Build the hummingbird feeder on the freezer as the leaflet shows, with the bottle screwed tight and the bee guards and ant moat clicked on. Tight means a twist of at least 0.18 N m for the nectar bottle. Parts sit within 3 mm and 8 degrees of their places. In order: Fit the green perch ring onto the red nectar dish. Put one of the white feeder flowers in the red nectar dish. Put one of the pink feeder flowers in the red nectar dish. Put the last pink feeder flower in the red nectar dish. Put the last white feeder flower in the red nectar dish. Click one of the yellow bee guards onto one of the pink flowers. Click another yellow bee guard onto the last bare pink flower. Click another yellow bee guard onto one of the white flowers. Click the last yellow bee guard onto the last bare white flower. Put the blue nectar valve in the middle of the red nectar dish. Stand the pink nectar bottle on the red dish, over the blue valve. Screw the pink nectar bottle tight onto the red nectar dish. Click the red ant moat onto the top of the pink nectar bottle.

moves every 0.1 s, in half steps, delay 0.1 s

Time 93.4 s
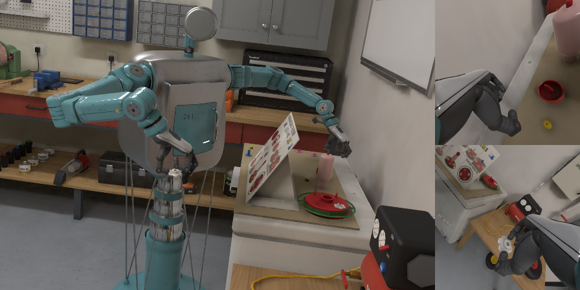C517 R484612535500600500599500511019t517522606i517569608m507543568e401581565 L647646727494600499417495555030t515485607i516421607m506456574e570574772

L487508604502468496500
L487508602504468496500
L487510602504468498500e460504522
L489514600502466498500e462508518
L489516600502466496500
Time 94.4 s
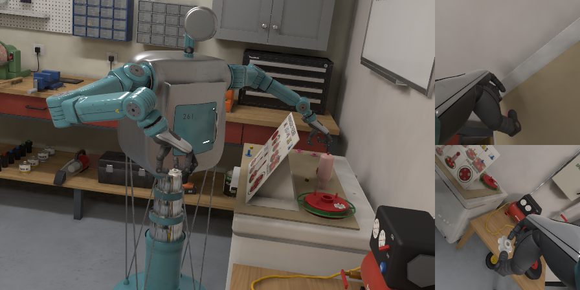C517 R484612535500600500599500511019t517522606i517569608m507543568e401581565 L640654780499600499400499497030t515485607i516421607m506456574e551576783

L500534534502480498500e510516494
L500524514502488500500
L500512506
hold
L500500500500500500500
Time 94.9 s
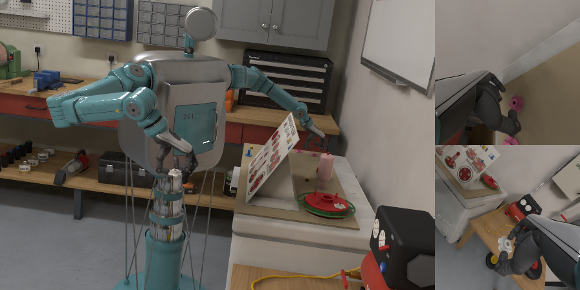C517 R484612535500600500599500511019t517522606i517569608m507543568e401581565 L640661789500600500402500481030t515485607i516421607m506456574e553578782

hold
L500510498
L500526496500498500500
L502532496
L502528498500498500500
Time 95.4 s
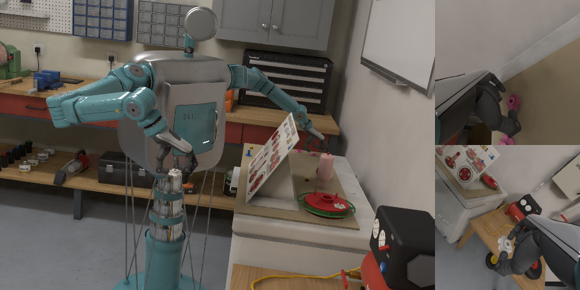C517 R484612535500600500599500511019t517522606i517569608m507543568e401581565 L640665789500600500402500480030t515485607i516421607m506456574e554579781

L500518500
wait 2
Lt501500500
Li500501500
Lt501495499i501505500
hold
Li501505500
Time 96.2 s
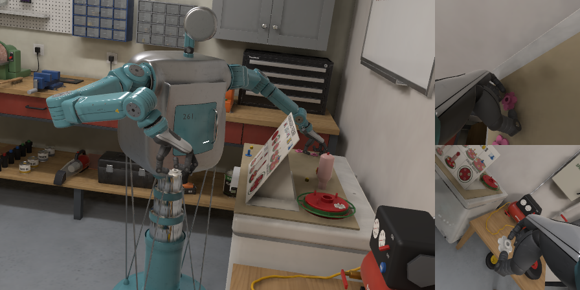C517 R484612535500600500599500511019t517522606i517569608m507543568e401581565 L640668789500600500402500480029t516483607i516423607m506456574e556581780

Lt500497500i500505500
Lt500497500i500505500
Li500505500
Lt500501500i500501500
Lt500498499i500503498m500500497
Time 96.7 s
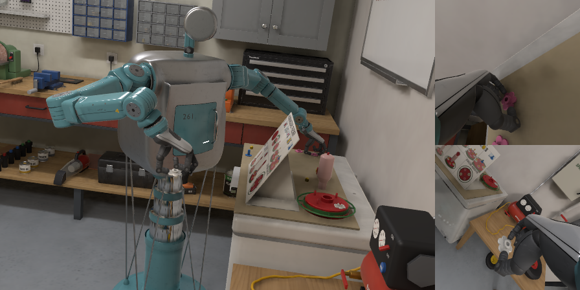C517 R484612535500600500599500511019t517522606i517569608m507543568e401581565 L640668789500600500402500480022t516479607i517429608m506456574e556581780

hold
Lt501496499i501505499m500500497
L500492500m500500497
L500480498t500496499m500500497
L502464486500502500500m500500497
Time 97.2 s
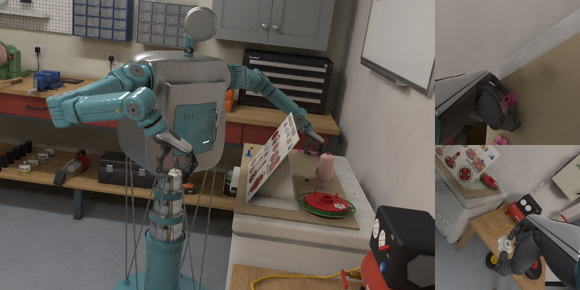C517 R484612535500600500599500511019t517522606i517569608m507543568e401581565 L640667789500600500402500480022t517479607i517429608m506456570e555580780

L504452468500504500500
L508446444500506498500m500500497
L513444420500506498500e490490506
L517448406498504496500m500500497
L517454402498504496500
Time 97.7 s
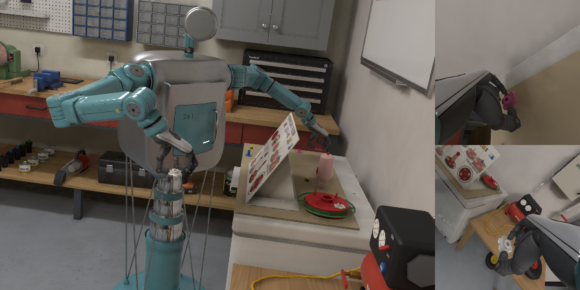C517 R484612535500600500599500511019t517522606i517569608m507543568e401581565 L642655777501600500401501483021t517479607i517429608m506456566e552576782

L517460398498502494500
L517462396498500494500m500499498
L517464396498502494500e528504486
L515466396498502494500e534506482
L515468394496502494500e544500476
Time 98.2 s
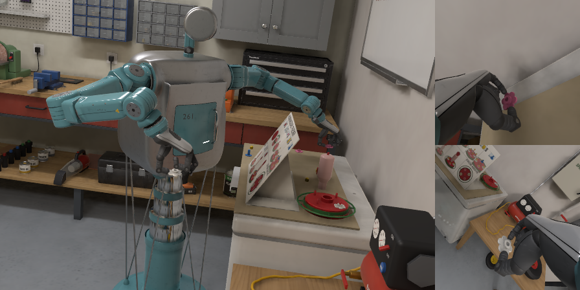C517 R484612535500600500599500511019t517522606i517569608m507543568e401581565 L647644750506600499401506485022t517479607i517429608m506455563e557576780

L515468394496502496500e548496472
L515470394498504496500
L513472394498508496500
L509474392500510498500
L509474392500512498500
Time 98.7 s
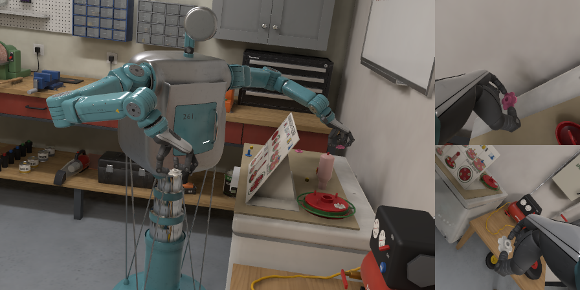C517 R484612535500600500599500511019t517522606i517569608m507543568e401581565 L651635721511599496401510488022t517479607i517429608m506455562e570575772

L507476390500514500500
L503480392500516502500
L499482392500520502500
L497484390500522502500
L491488390502524504500
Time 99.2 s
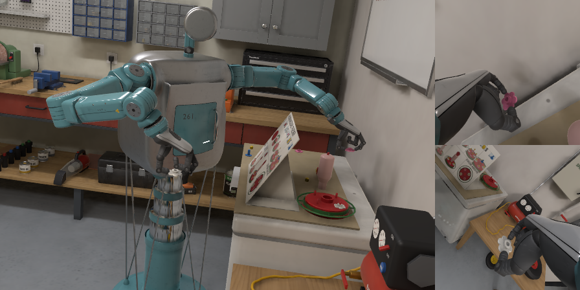C517 R484612535500600500599500511019t517522606i517569608m507543568e401581565 L652629692510599495401510502022t517479607i517429608m506455562e585569757

L485494390504526504500e539478430
L477500392504526504500e533474430
L471506396502528506500
L461516400504528506500
L453526404504528504500
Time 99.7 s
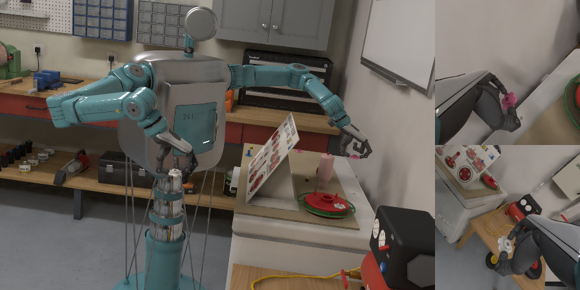C517 R484612535500600500599500511019t517522606i517569608m507543568e401581565 L647628663504600496404505526022t517479607i517429608m506455562e595564738

L447538412504526504500
L443552422502526504500
L446564438502524502500
L452572454502522502500e506520454
L466568472500516502500e504520464
